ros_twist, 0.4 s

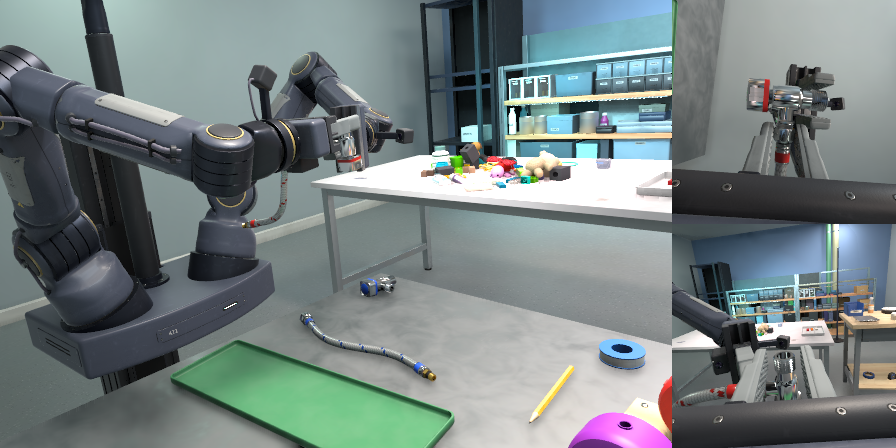R 540 52 333, 0 100 8, 100 0 0, 32. L 502 66 300, 34 -94 0, 0 0 100, 21. Camera 1044 -550 380, -65 72 -24, 76 64 -11

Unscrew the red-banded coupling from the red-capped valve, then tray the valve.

right_twist: {linear: {x: 0.000, y: 0.004, z: -0.001}, angular: {x: 0.00, y: 0.00, z: 0.00}}
right_gripper: {position: 0.000}
left_twist: {linear: {x: 0.000, y: 0.000, z: 0.000}, angular: {x: 0.00, y: 0.00, z: 0.00}}
left_gripper: {position: 0.000}
